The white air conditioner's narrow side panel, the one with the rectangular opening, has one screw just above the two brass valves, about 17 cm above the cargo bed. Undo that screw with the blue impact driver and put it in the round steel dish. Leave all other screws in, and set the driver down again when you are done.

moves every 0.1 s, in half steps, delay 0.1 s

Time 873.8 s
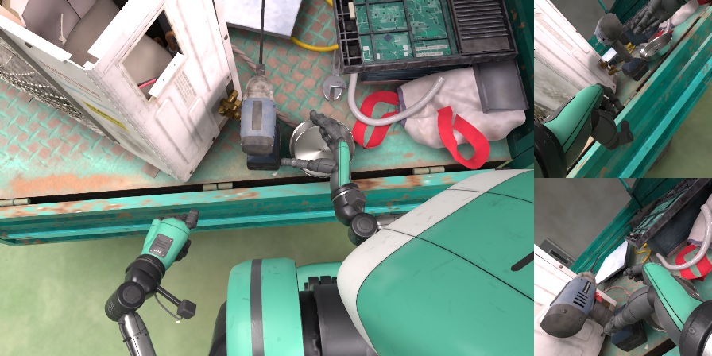C573 R512707333415515551551500586096t515488623i521606624m504606625r488607621l473601604e623695292 L453726289512595529465531412012t517473606i517433608m506457574r490460566l479461560e476679182

R530474507
R521482505
R510490502
hold
R500498500
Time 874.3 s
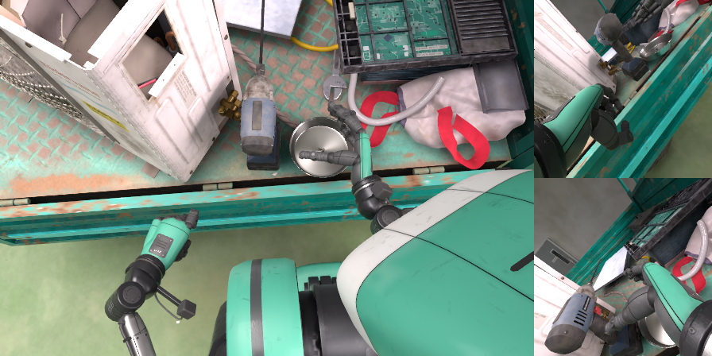C573 R520701334415515550550500586096t515488623i521606624m504606625r488607621l473601604e631691292 L453726289512595529465531412012t517473606i517433608m506457574r490460566l479461560e476679182

hold
hold
hold
R500500500
hold
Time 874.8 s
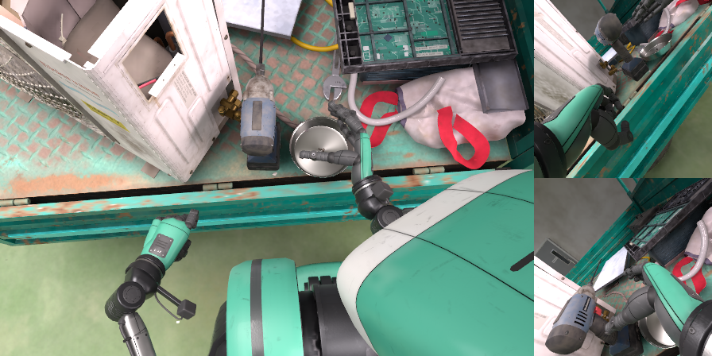C573 R520701334415515550551500586096t515488623i521606624m504606625r488607621l473601604e631691292 L453726289512595529465531412012t517473606i517433608m506457574r490460566l479461560e476679182

hold
hold
hold
hold
hold
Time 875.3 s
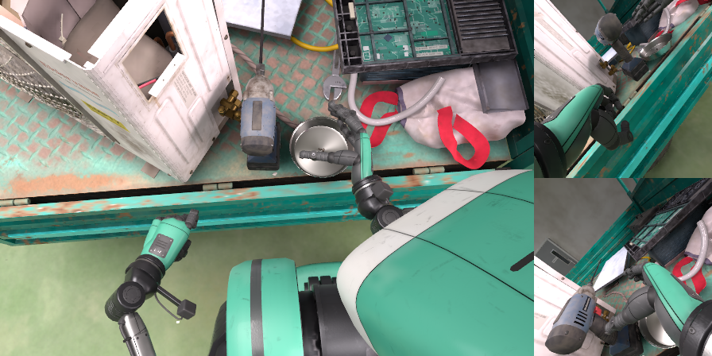C573 R520701334415515550551500586096t515488623i521606624m504606625r488607621l473601604e631691292 L453726289512595529465531412012t517473606i517433608m506457574r490460566l479461560e476679182

done
